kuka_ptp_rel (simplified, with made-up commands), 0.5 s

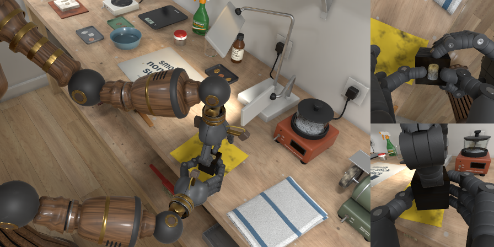R joints 36 -12 39 83 -60 -14, 695 121 1024, 34 94 -9, 94 -34 0, 44, tips 0 -32 145, 23 29 146, 0 29 146, -23 29 146. L joints 48 -10 59 -6 -102 76, 705 133 1050, 8 -3 -100, -34 -94 0, 18, tips 0 20 128, 23 -82 143, 0 -16 130, -23 -82 143. Torso joints 916. Camera 682 -499 1820, -7 70 -72, 99 14 4

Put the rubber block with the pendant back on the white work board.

R: PTP_REL {A1 -0.07, A2 -0.03, A3 0.13, A4 -0.07, A5 0.01, A6 0.07}
R: GRIP(28.7)
L: PTP_REL {A1 -7.48, A2 -0.19, A3 21.00, A4 1.05, A5 -4.87, A6 -1.90}
L: GRIP(19.3)
L: SET_thumb({thumb_x 0.0, thumb_y -2.0, thumb_z 0.0})
L: SET_index({index_x 0.0, index_y -17.2, index_z -10.7})
L: SET_middle({middle_x 0.0, middle_y -1.6, middle_z -0.2})
L: SET_ring({ring_x 0.0, ring_y -14.3, ring_z -9.8})
